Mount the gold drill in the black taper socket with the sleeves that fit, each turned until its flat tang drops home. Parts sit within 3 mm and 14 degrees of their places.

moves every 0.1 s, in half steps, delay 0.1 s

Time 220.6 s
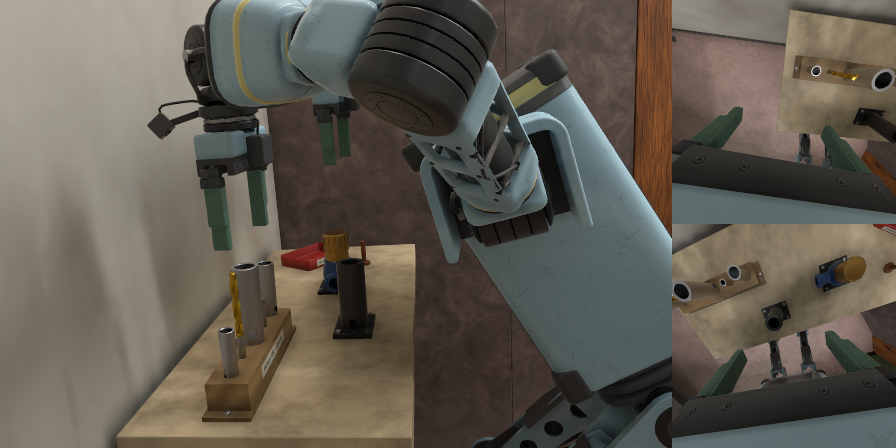C513 R498533526500600500525500597110e522495598 L466542434500600501525500597110e516496375

hold
B500499499
B498495497
B496489495
B495483492
B493478490
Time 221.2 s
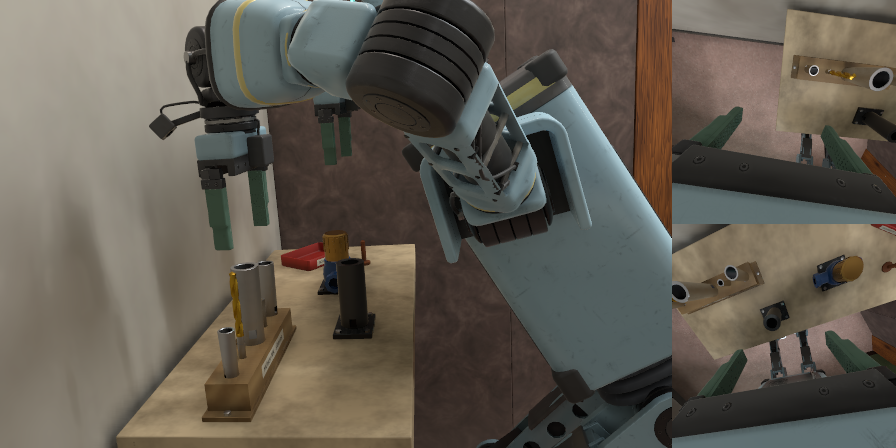C513 R500533529500600500526500597110e526495602 L467542437500600501526499597110e516496379

B492474487
B491470485
B490468484
B488466483
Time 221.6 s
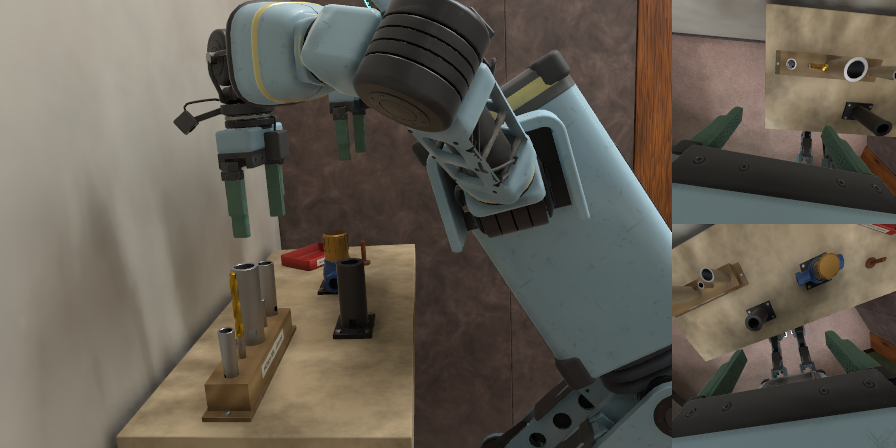C513 R508533543500600500530500596110e538495616 L472542452500600501530499596110e518496393

B488464482
B488463482
B488464483
B489465483
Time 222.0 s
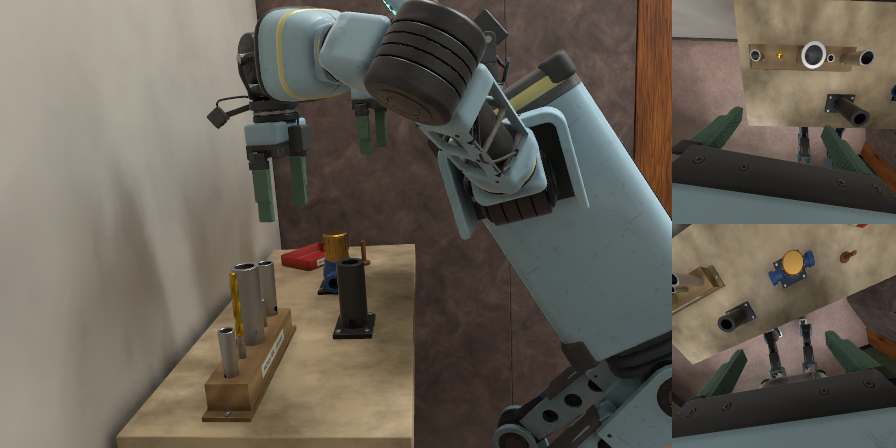C513 R520533561500600500535500594110e554495631 L479542472500600501535500594110e522496411

B490467483
B490470485
B491473487
B493477489
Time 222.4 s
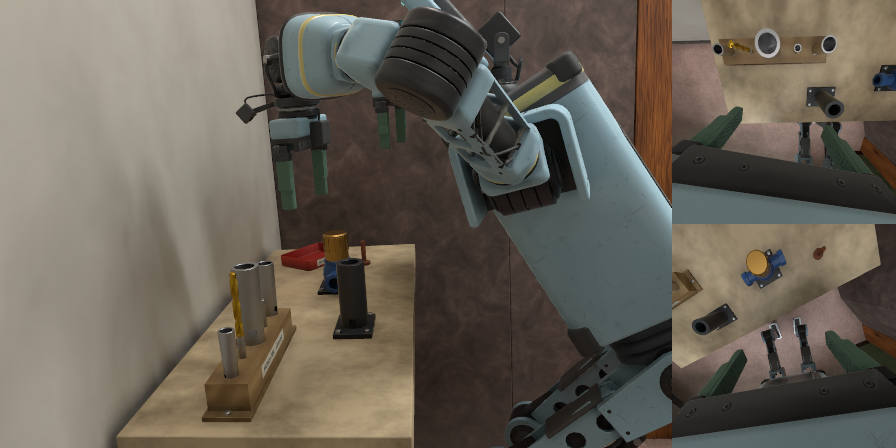C513 R532533576500600500539500592110e568495644 L486542489500600500539500592110e526496425

B494482491
B496488494
B498493496
hold
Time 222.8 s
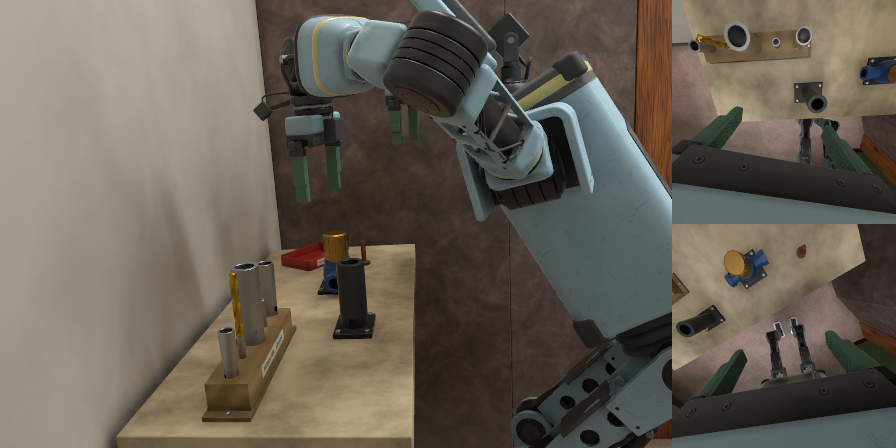C513 R538533583500600500541500591110e574495650 L490541498500600500541500591110e528496432

hold
hold
hold
hold
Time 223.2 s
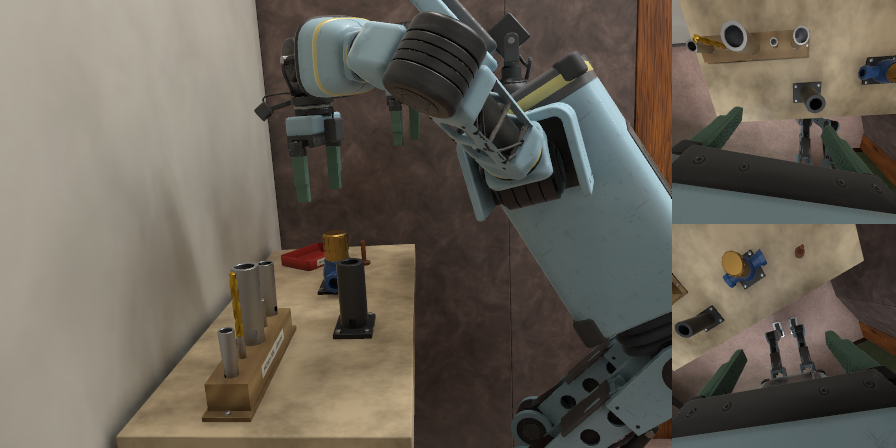C513 R538533583500600500541500591110e574495650 L490542498500600501541500591110e528496432

L485512508500500500492
L466528515498500499479
L448542524
L438550529500500500486
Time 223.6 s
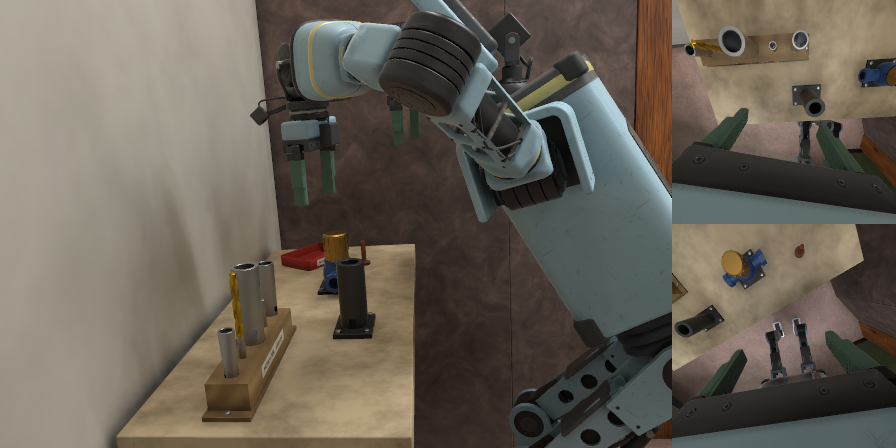C513 R538533583500600500541500591110e574495650 L485545500500600500541500591089e524495436

L433554532
L431554533500500500486
L434554533
L436552532500500503494
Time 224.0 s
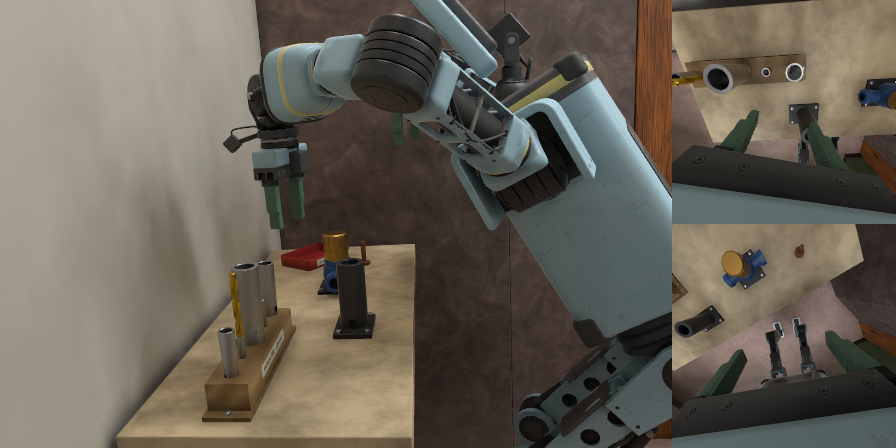C513 R538533583500600500541500591110e574495650 L471557507501600500541500591062e515495447

L449540525
L464526517
L482512508
L495504503
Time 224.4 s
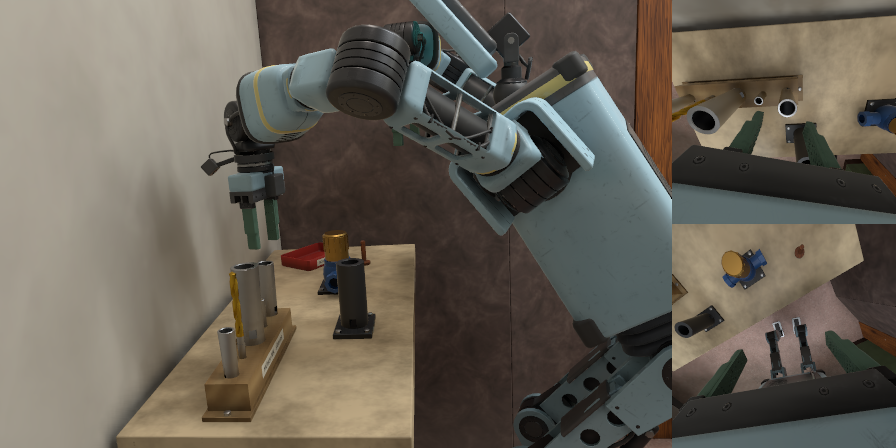C513 R538533583500600500541500591110e574495650 L461565512500600500541500591056e509496454

hold
hold
hold
L502516501
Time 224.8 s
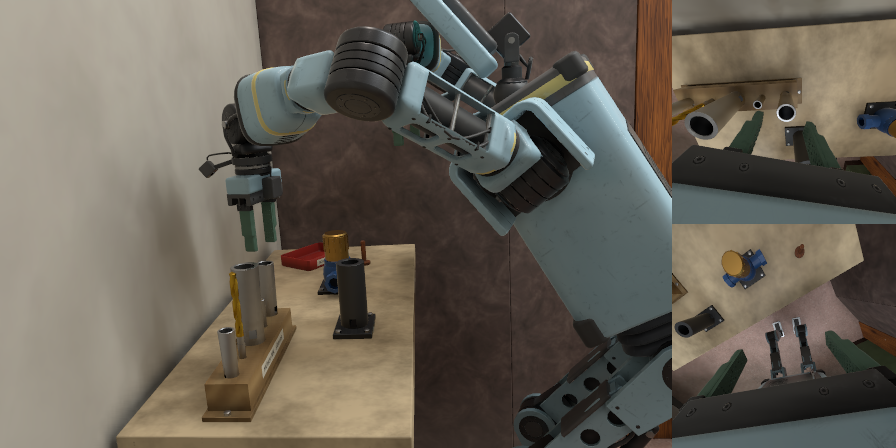C513 R538533583500600500541500591110e574495650 L461565512500600500541500591056e509496454

L502532504501500498500
L502546504
L502550504
L502544501
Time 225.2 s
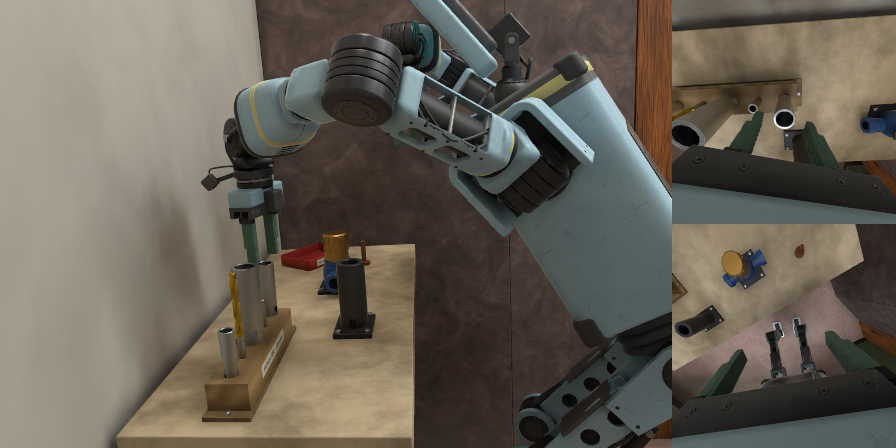C513 R538533583500600500541500591110e574495650 L461573513500600500541500591056e507499455

L502532501
L500516500
L500506500
hold
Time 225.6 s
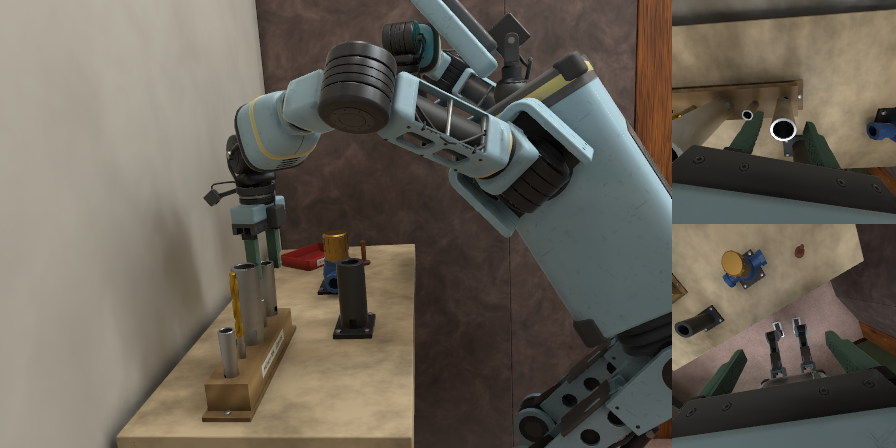C513 R538533583500600500541500591110e574495650 L461578513500600500541500591056e506500455

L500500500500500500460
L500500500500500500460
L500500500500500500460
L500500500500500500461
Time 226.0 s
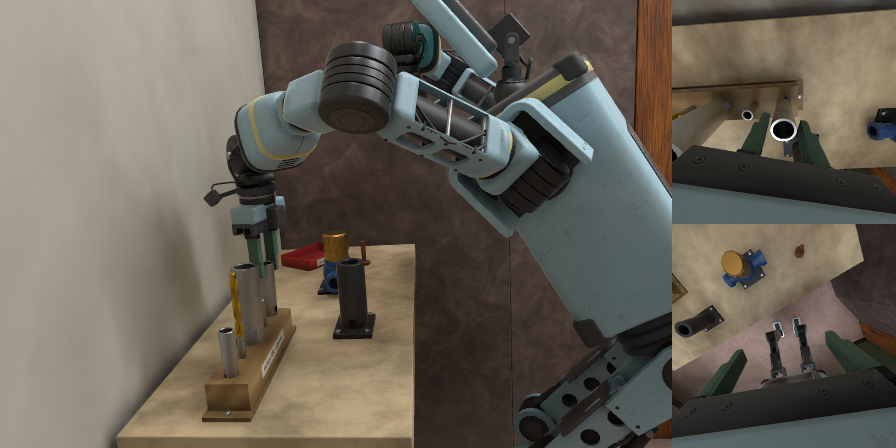C513 R538533583500600500541500591110e574495650 L461578513500600500541500591032e506500455

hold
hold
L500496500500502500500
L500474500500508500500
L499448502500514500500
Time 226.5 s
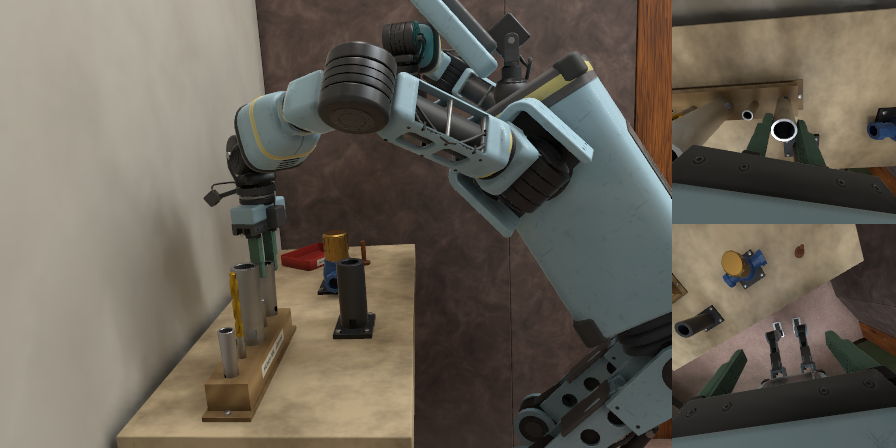C513 R538533583500600500541500591110e574495650 L461576513501600500543500590032e507500455

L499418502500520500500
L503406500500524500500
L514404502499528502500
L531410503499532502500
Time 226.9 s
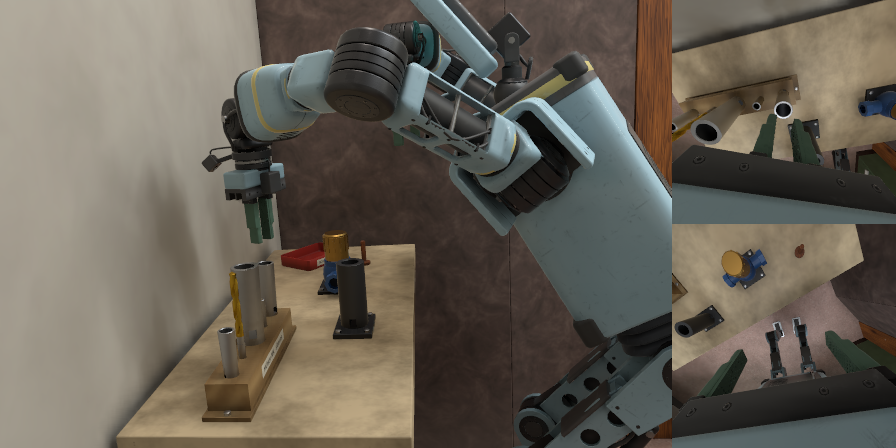C513 R538533583500600500541500591110e574495650 L462557513500600501558499581008e511495453

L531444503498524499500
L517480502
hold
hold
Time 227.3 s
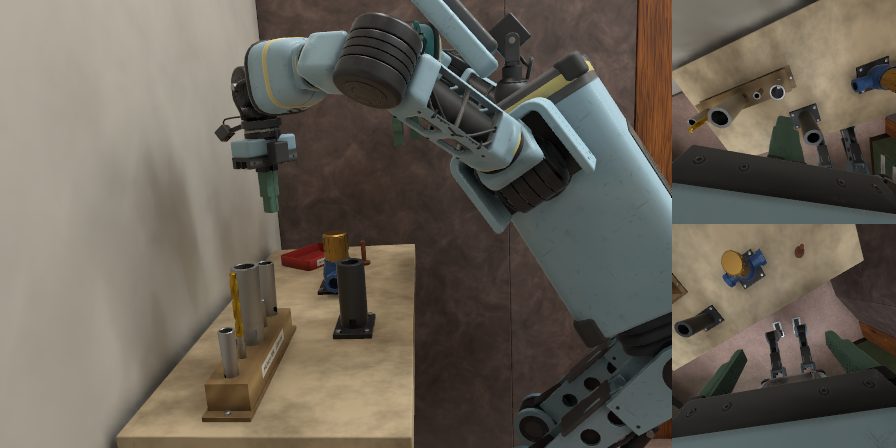C513 R538533583500600500541500591110e574495650 L467550514501600500567499574000e513493452

hold
hold
L493522499500500500540
L486544498499500502540
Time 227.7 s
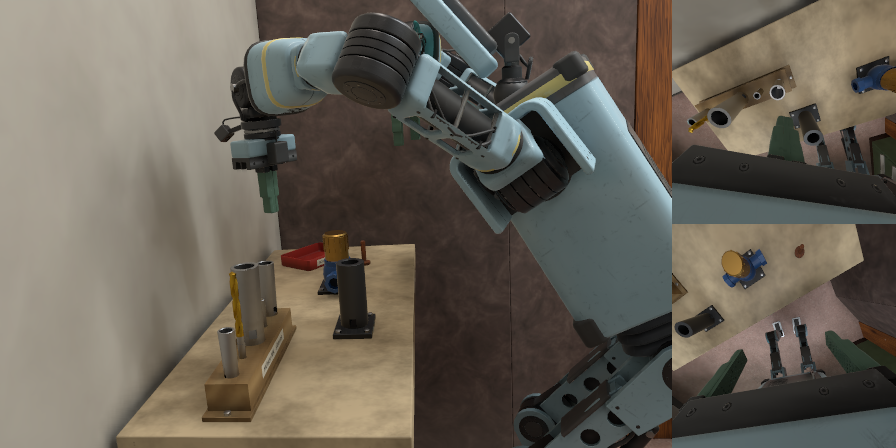C513 R538533583500600500541500591110e574495650 L466551514501600500567500575006e513493453

L481558497499500502540
L481558497502500501536
L484558497
L489556498
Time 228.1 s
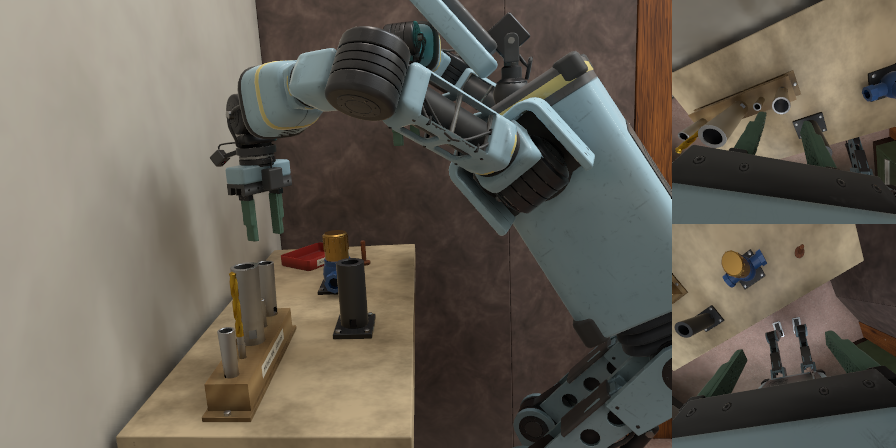C513 R538533583500600500541500591110e574495650 L462564513500600500567500575057e509497453

L493554499
L497550500
L500544500
L500538500
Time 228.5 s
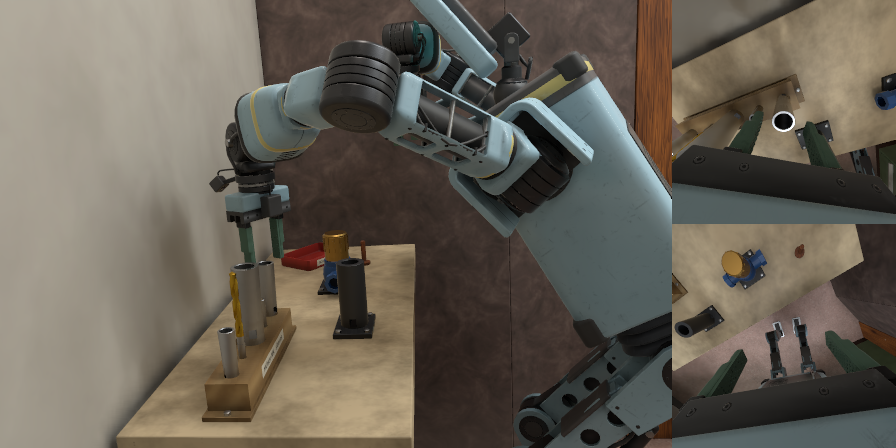C513 R538533583500600500541500591110e574495650 L461575513500600500567500574057e507501454

L500522500
L500508500
hold
L500500500500500500460
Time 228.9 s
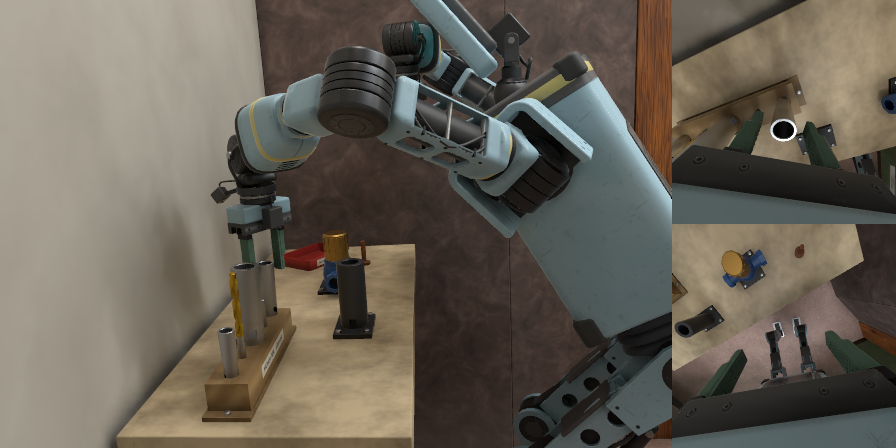C513 R538533583500600500541500591110e574495650 L461578513500600500567500575057e506502454

L500498500500500500460
L500498500500500500460
L500500500500500500462
hold
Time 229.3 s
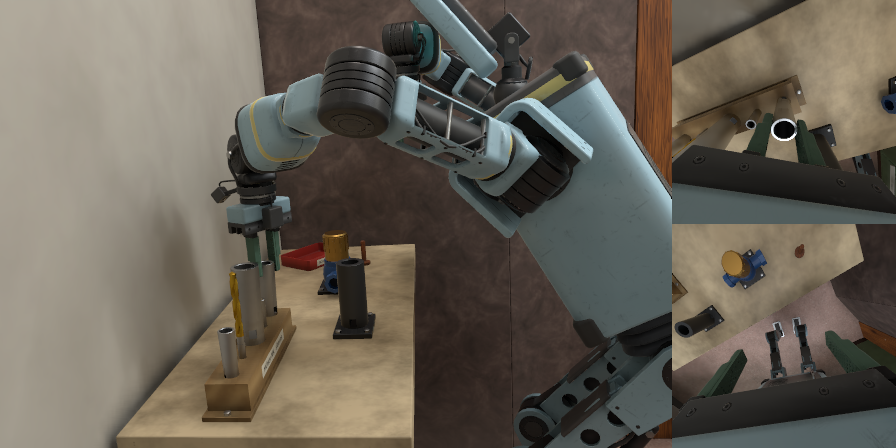C513 R538533583500600500541500591110e574495650 L461578513500600500567500575032e506502454

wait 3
L500476500500506500500
L500448500500514500500
L499418502500522500500
L502400501500526500500
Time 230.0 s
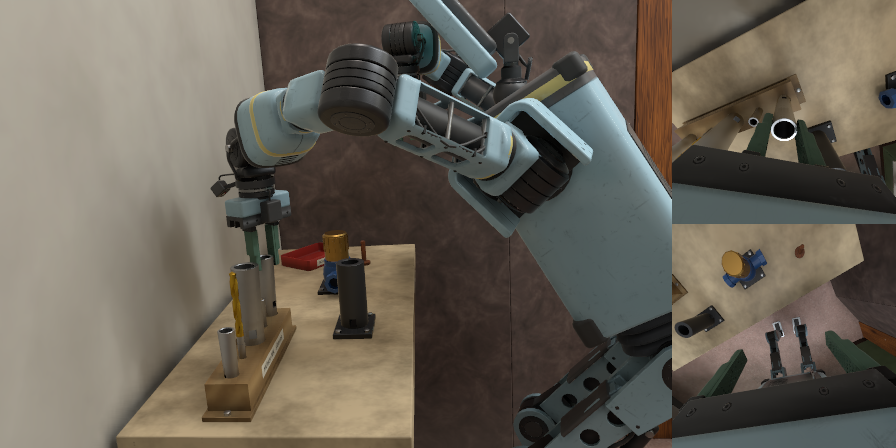C513 R538533583500600500541500591110e574495650 L461571513500600500572500570032e508499453

L515396505500530500500
L532406506500532500500
L560428507500532500500
L582450510500530500500
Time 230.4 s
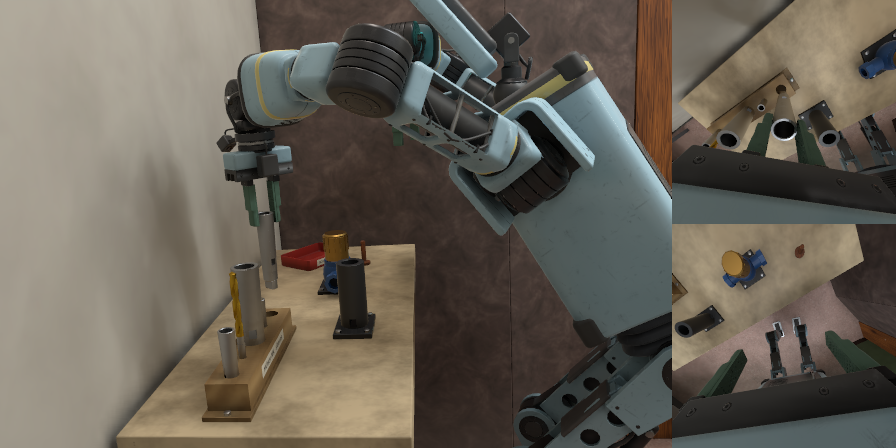C513 R538533583500600500541500591110e574495650 L466551514500600500585500552032e513493451

L596466512500528500500
L597472513500528500500
L599474511500528500500
L593480512500526500500
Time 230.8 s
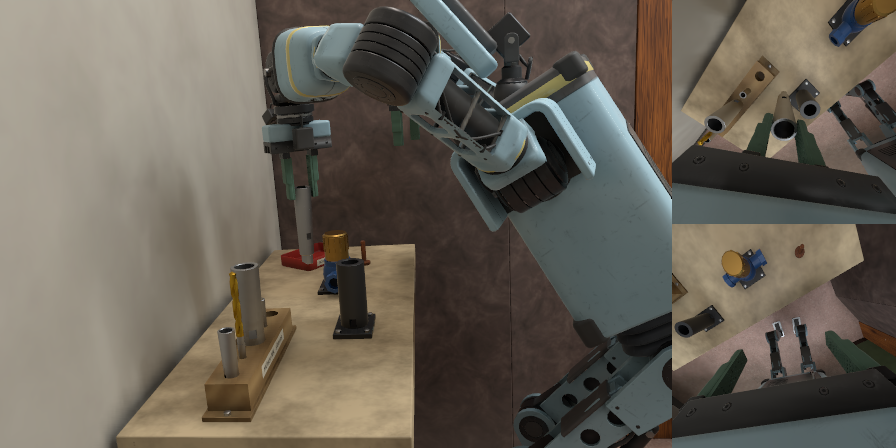C513 R538533583500600500541500591110e574495650 L486544516500600500595500532032e519490446

L569496509501520498500
L539510504501516498500
L516510503
hold
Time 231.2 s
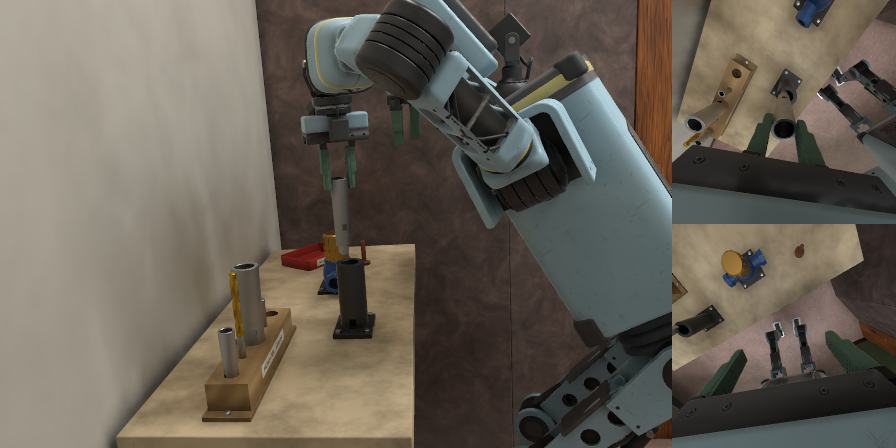C513 R538533583500600500541500591110e574495650 L499544518500600500598500518032e521490444

L502498501500500500500
hold
hold
hold
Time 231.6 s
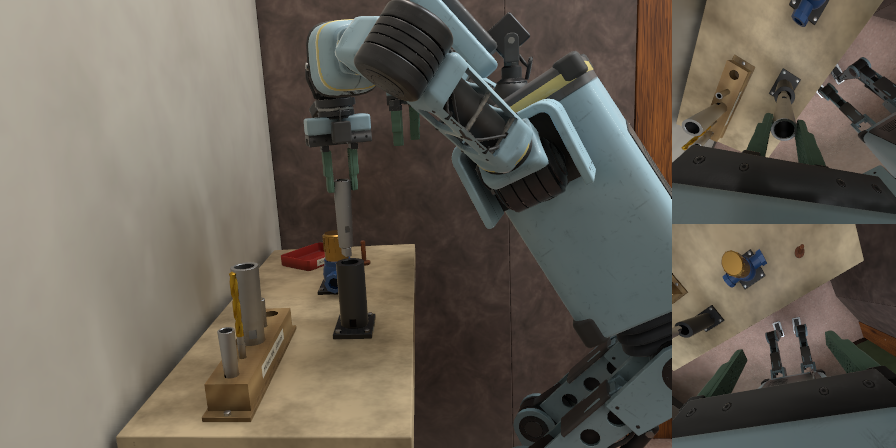C513 R538533583500600500541500591110e574495650 L499544518500600500598500518032e521490444

L504508498
L510520495
L507538495500506500500
L501554498500512500500
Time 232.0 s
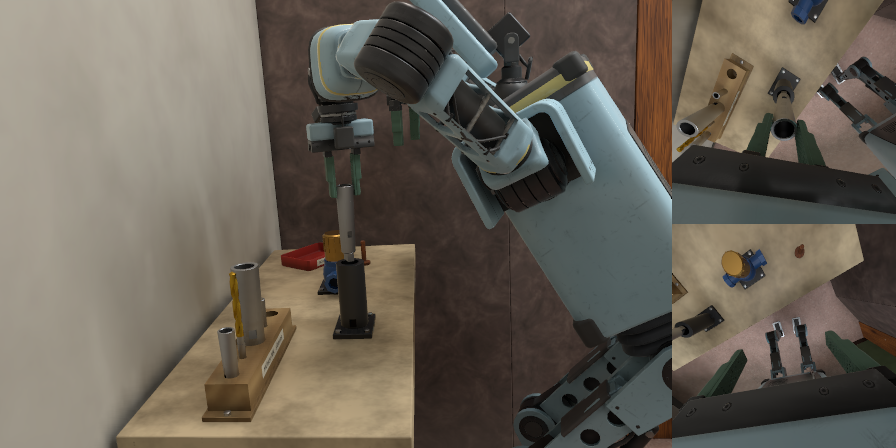C513 R538533583500600500541500591110e574495650 L500549517500600500599500516032e520492443

L499574502500520500500e474532499
L500586503500526500500
L502582501500526497500
L502568501500524497500
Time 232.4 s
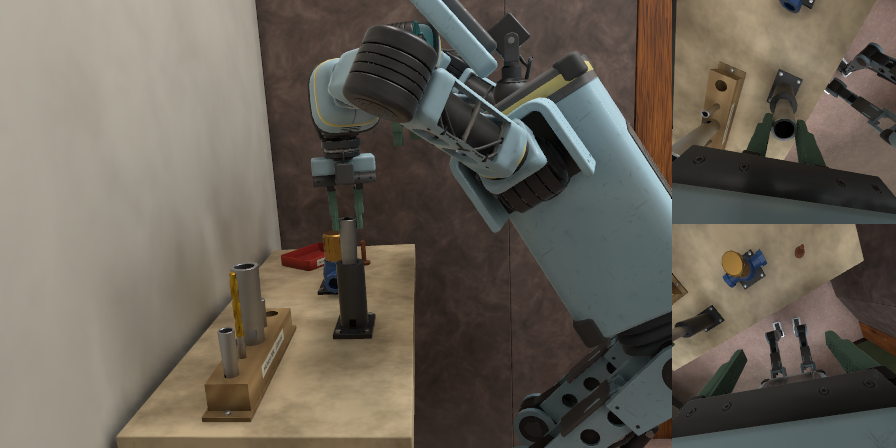C513 R538533583500600500541500591110e574495650 L500566518500600500600500499032e515498443

L502546501500518500500
L502526501500514500500
L502510501500524500500
L502504501500540500500
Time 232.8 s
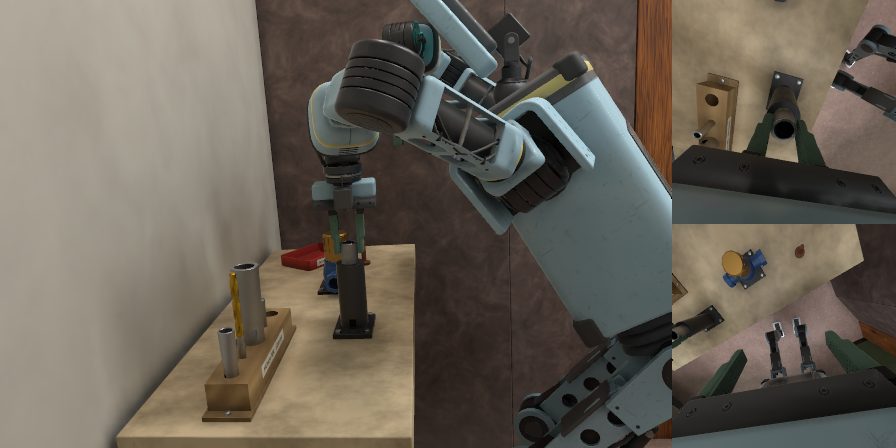C513 R538533583500600500541500591110e574495650 L500573518500600500599500484032e513501444

L500504500501548498500
L501504498501548498500
L501502498500548500500
L500498500500550500500
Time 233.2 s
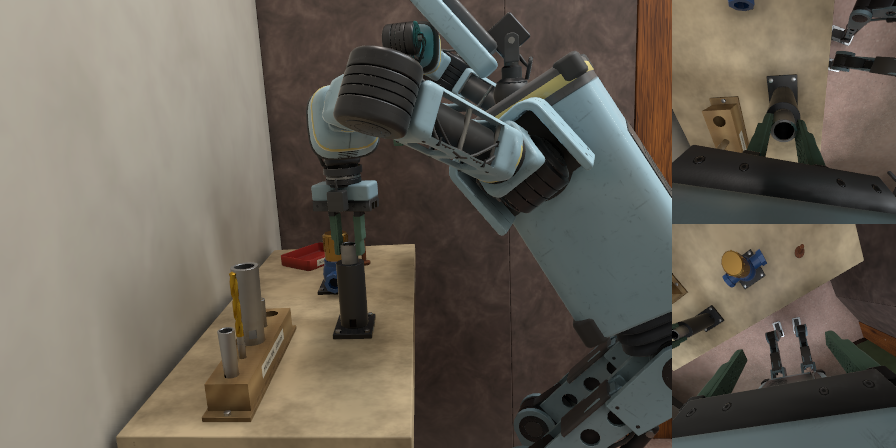C513 R538533583500600500541500591110e574495650 L500574518500600500588500452032e512503443

L500498500500492500500
hold
hold
hold
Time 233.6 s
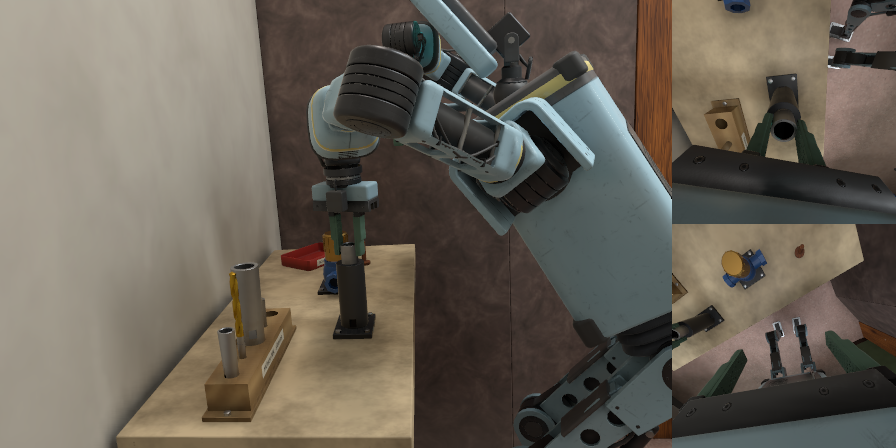C513 R538533583500600500541500591110e574495650 L500574518500600500589500455032e512502443

L500496500500498500500
L500498500
L502504501500496500500
L502510501500494500500
L501514498
L501510498500496500500
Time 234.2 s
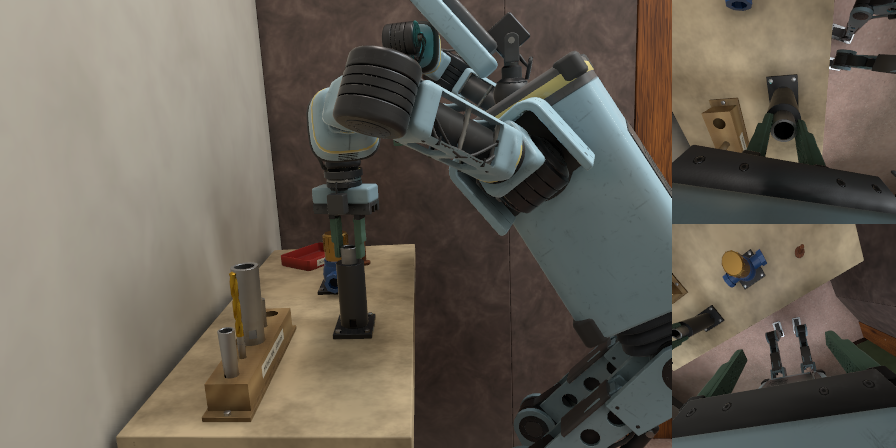C513 R538533583500600500541500591110e574495650 L500576518500600500591500458032e512503444

L500504500
L502502501498500499525
hold
hold
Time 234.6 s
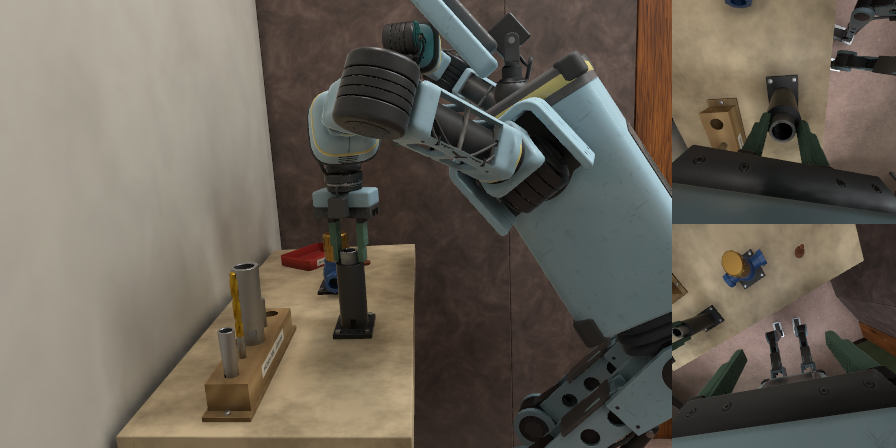C513 R538533583500600500541500591110e574495650 L500577518500600500591500459053e511503444

hold
L498500493500498500500
L485500471500496500500
L473498445500496500500
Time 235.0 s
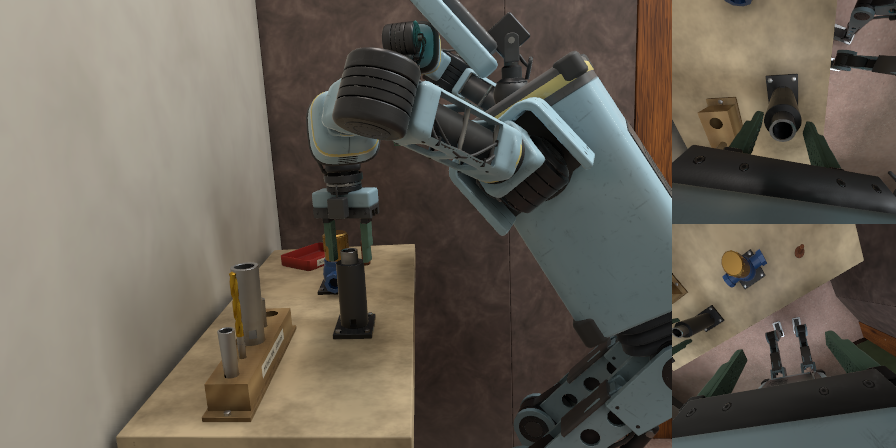C513 R538533584500600500541500591110e574495650 L499577515500600500592500460056e512504442

L462496422500494500500
L455496405500490500497e541566422
L452498400500490500500e544576425
L450498399499490502497e542576439
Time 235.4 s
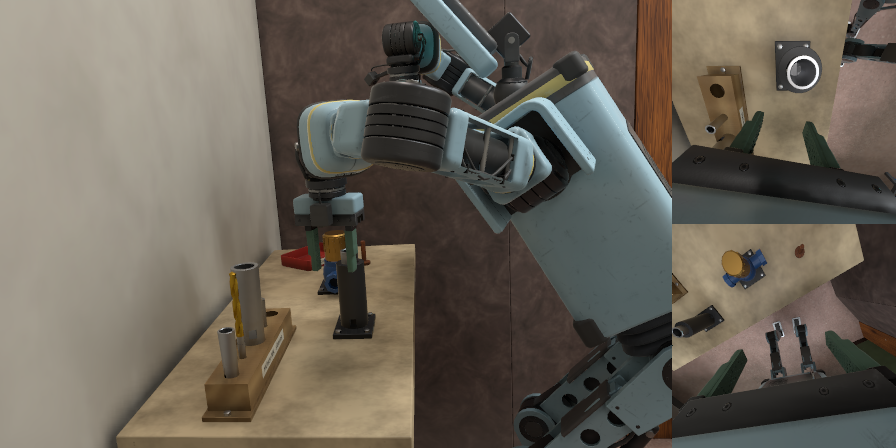C513 R538533583500600500541500591110e574495650 L490576496501600501594500465053e521517426

L450496399499490502500
L450496399499490502500
L450496399497490500500
L450496399497490500500
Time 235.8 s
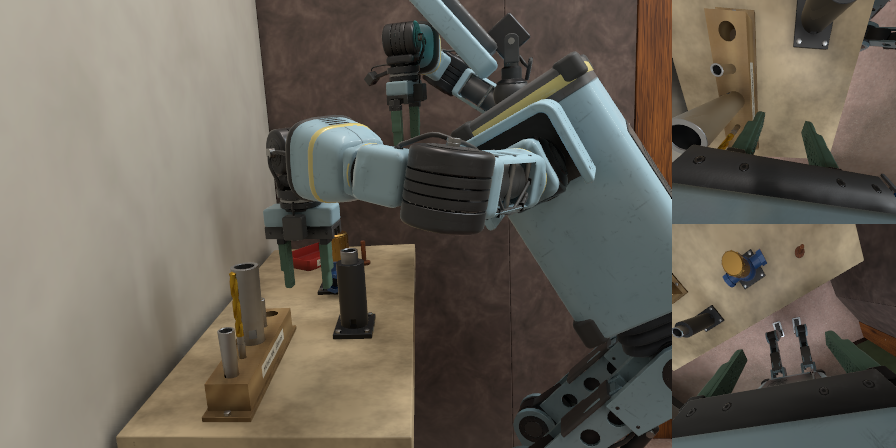C513 R538533583500600500541500591110e574496650 L480575475500600501596500472053e529533417

L447496399497490500497
L441496406499490502500
L423496428499490502500
L410496454497490500500
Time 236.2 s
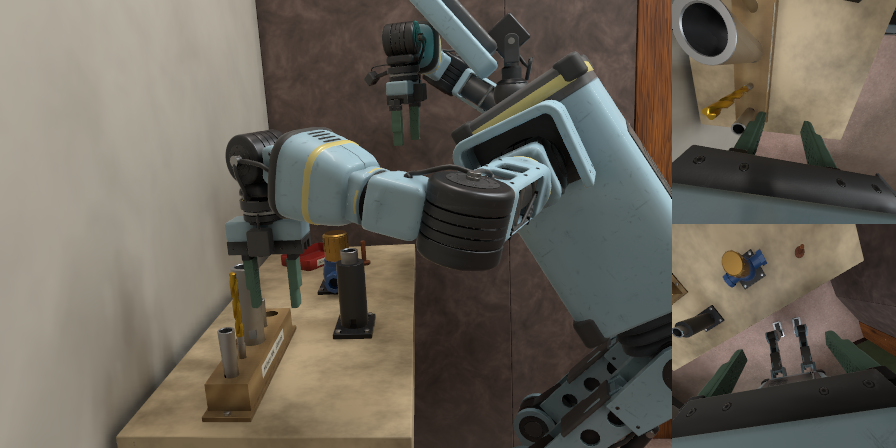C513 R538533583500600500541500591110e574496650 L467575456501600501598500479050e531536415

L418494482497492500500
L439496500499494502500
L466498505
hold
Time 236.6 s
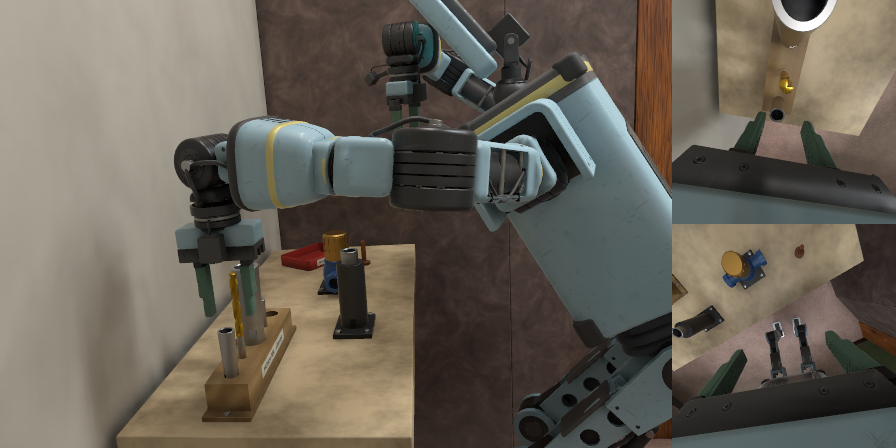C513 R538533583500600500541500591110e574496650 L454574454501600500599499484050e524523422

hold
hold
hold
L496520499
L493540496499500502500
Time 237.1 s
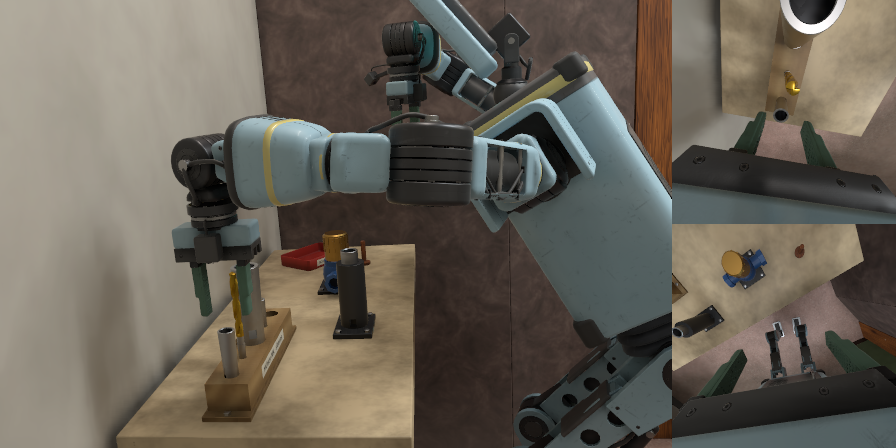C513 R538533583500600500541500591110e574496650 L454574454500600500599500484050e524523422

L495546496
L497538497
L498524499
L500508500
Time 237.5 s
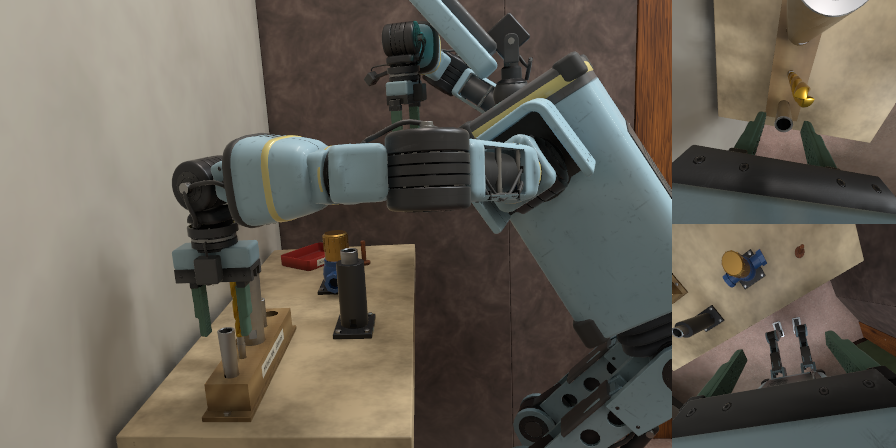C513 R538533583500600500541500591110e574496650 L453583453500600500599500484050e523525422

hold
L500498500500500500460
L500500500500500500460
L500500500500500500460
